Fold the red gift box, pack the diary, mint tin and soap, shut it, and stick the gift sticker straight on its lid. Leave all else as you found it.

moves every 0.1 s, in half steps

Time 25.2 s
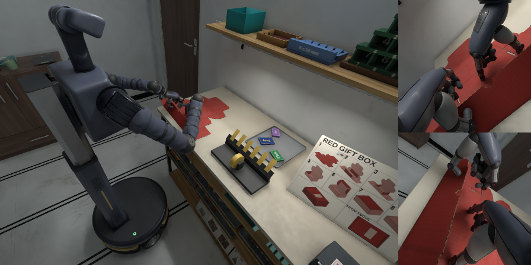C542 R491699506501600500462501592069t515490623i516605624m506543574r490540566l479539560e491665409 L466691525515599506408517464028t516483607i516424608m506457574r490460566l479461560e359652540

L409494501497522507500
L412520517498526502500
Ri502486503 L432536544498532500500
L463534566498536500500
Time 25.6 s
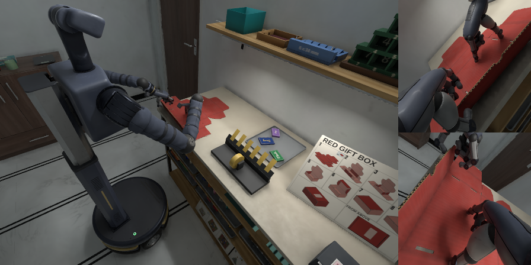C542 R490699506501600500461501592069t515490623i515604624m506543574r490540566l479539560e491665409 L448693529514599503403514482028t516483607i516424608m506457574r490460566l479461560e340643543

L511512563498538500500
Rt501502500 L551490541500538500500
L565484513500544500500t500499500
L561486491500552500500
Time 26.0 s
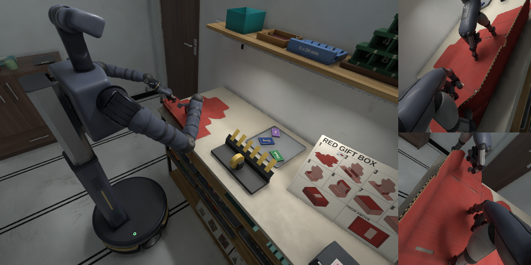C542 R490699506501600500461501592068t515491622i515605624m506543574r490540566l479539560e491665409 L455693537514599499402514510028t517483607i516424608m506457574r490460566l479461560e347635548

Rt501501501 L554486470500554500500
L545488451500554500500t499499499
L531492435500556500500
L516496429500556500500e550508495
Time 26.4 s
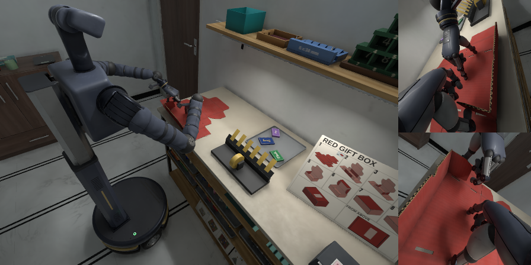C542 R490699507501600500461501592068t515491623i515604624m506543574r490540566l479539560e491665409 L464691528512599493414514548027t516483606i516424608m506457574r490460566l479461560e360636548

L500500431500554500500e538504496
L490498445500546500500
Rt501501500 L493476493
Ri503487503 L505450546498502502500
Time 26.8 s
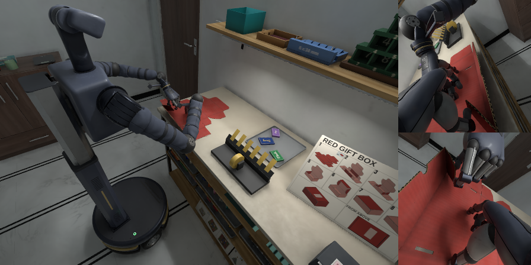C542 R490699507501600500461501592068t515491623i515604624m506543574r490540566l479539560e491665409 L463688518510599490432514572027t515482606i516424608m506457574r490460566l479461560e366636548

L522450582498488502500
L540466593500484500500
L555488601500482500500
L564506604500484500500e569492490
